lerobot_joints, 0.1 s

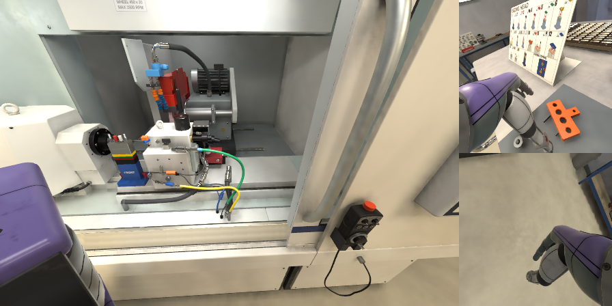R joints -26 11 12 86 -5 -51 33, 60 -372 640, -48 4 -88, 68 -62 -39, 13, tips 14 27 125, 15 67 125, 6 43 74, -10 40 66. L joints 91 120 123 98 -45 -38 -43, -518 363 1003, -10 29 -95, 95 30 -1, 68, tips 14 10 124, 15 -103 124, 6 -43 74, -10 -40 66. Torso joints 540. Base. Head 37 31. Camera 75 54 1457, 68 52 -52, 60 -80 0
{"right_j1.pos": -25.9, "right_j2.pos": 10.9, "right_j3.pos": 12.2, "right_j4.pos": 85.6, "right_j5.pos": -5.4, "right_j6.pos": -51.3, "right_j7.pos": 33.2, "right_grip.pos": 14, "right_thumb_x.pos": 14.4, "right_thumb_y.pos": 27.0, "right_thumb_z.pos": 124.6, "right_index_x.pos": 15.1, "right_index_y.pos": 66.7, "right_index_z.pos": 125.4, "right_middle_x.pos": 6.2, "right_middle_y.pos": 43.5, "right_middle_z.pos": 74.2, "right_ring_x.pos": -9.8, "right_ring_y.pos": 40.2, "right_ring_z.pos": 65.6, "left_j1.pos": 90.7, "left_j2.pos": 119.6, "left_j3.pos": 123.1, "left_j4.pos": 97.6, "left_j5.pos": -45.3, "left_j6.pos": -37.9, "left_j7.pos": -42.5, "left_grip.pos": 71, "left_thumb_x.pos": 14.5, "left_thumb_y.pos": 9.8, "left_thumb_z.pos": 123.5, "left_index_x.pos": 14.8, "left_index_y.pos": -103.4, "left_index_z.pos": 124.4, "left_middle_x.pos": 6.5, "left_middle_y.pos": -43.4, "left_middle_z.pos": 74.3, "left_ring_x.pos": -9.9, "left_ring_y.pos": -40.3, "left_ring_z.pos": 65.6, "t1.pos": 539.7, "forward.pos": 0.0, "left.pos": 0.0, "turn_left.pos": 0.0, "pan.pos": 37.2, "tilt.pos": 31.4}

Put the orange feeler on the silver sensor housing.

{"right_j1.pos": -26.0, "right_j2.pos": 10.9, "right_j3.pos": 12.2, "right_j4.pos": 85.7, "right_j5.pos": -5.5, "right_j6.pos": -51.4, "right_j7.pos": 33.2, "right_grip.pos": 13, "right_thumb_x.pos": 14.5, "right_thumb_y.pos": 27.5, "right_thumb_z.pos": 124.1, "right_index_x.pos": 14.9, "right_index_y.pos": 65.8, "right_index_z.pos": 124.9, "right_middle_x.pos": 6.3, "right_middle_y.pos": 43.2, "right_middle_z.pos": 74.0, "right_ring_x.pos": -9.8, "right_ring_y.pos": 40.2, "right_ring_z.pos": 65.7, "left_j1.pos": 92.0, "left_j2.pos": 119.9, "left_j3.pos": 123.8, "left_j4.pos": 93.5, "left_j5.pos": -47.1, "left_j6.pos": -34.2, "left_j7.pos": -39.9, "left_grip.pos": 71, "left_thumb_x.pos": 14.5, "left_thumb_y.pos": 9.8, "left_thumb_z.pos": 123.6, "left_index_x.pos": 14.8, "left_index_y.pos": -103.4, "left_index_z.pos": 124.6, "left_middle_x.pos": 6.4, "left_middle_y.pos": -43.5, "left_middle_z.pos": 73.8, "left_ring_x.pos": -9.7, "left_ring_y.pos": -41.1, "left_ring_z.pos": 64.8, "t1.pos": 539.7, "forward.pos": 0.0, "left.pos": 0.0, "turn_left.pos": 0.0, "pan.pos": 37.2, "tilt.pos": 31.4}
